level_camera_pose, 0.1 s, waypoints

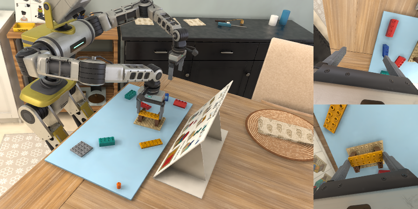R 30 767 1008, 0 100 0, -95 0 30, 95. L 155 705 1289, 0 100 0, -48 0 -88, 110. Base. Camera 835, 5 58 81, 100 -8 0
R508692502500600500405500530095 L539676572500600500452500412110 B500500500

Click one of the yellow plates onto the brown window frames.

R508694502500600500405500530085
